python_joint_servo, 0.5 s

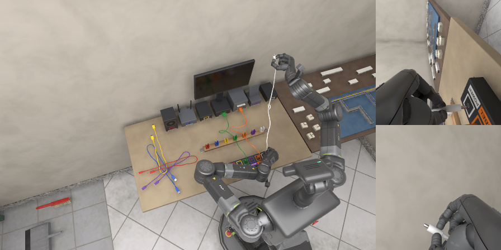R joints 99 44 -49 102 27 -91 130, 607 -276 544, 92 34 -19, 35 -94 1, 1, tips 19 35 107, 19 56 108, 6 45 63, -10 43 57, -22 42 52. L joints 85 9 -108 127 5 -60 30, 327 -158 84, 71 -24 -66, 20 97 -14, 0, tips 14 -38 124, 18 -52 126, 6 -45 63, -10 -43 56, -22 -42 51. Torso joints 250. Base. Camera 36 474 1461, 44 -20 -88, -48 -88 -4
right.servo_j([1.735, 0.760, -0.859, 1.778, 0.467, -1.582, 2.275])
right.gripper.move(0.001)
right.move_thumb(0.019, 0.035, 0.107)
right.move_index(0.019, 0.056, 0.108)
right.move_middle(0.006, 0.045, 0.063)
right.move_ring(-0.010, 0.043, 0.057)
right.move_little(-0.022, 0.042, 0.052)
left.servo_j([1.479, 0.156, -1.882, 2.211, 0.093, -1.050, 0.525])
left.gripper.move(0.000)
left.move_thumb(0.014, -0.038, 0.124)
left.move_index(0.018, -0.052, 0.126)
left.move_middle(0.006, -0.045, 0.063)
left.move_ring(-0.010, -0.043, 0.056)
left.move_little(-0.022, -0.042, 0.051)
torso.move(0.250)
base.move(0.000, 0.000, 0.000)

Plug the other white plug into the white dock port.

right.move_thumb(0.019, 0.038, 0.105)
right.move_index(0.019, 0.052, 0.105)
right.move_ring(-0.010, 0.043, 0.056)
left.servo_j([1.475, 0.153, -1.882, 2.212, 0.091, -1.054, 0.526])
left.move_thumb(0.016, -0.055, 0.118)
left.move_index(0.020, -0.035, 0.119)
left.move_ring(-0.011, -0.042, 0.056)
left.move_little(-0.021, -0.041, 0.052)
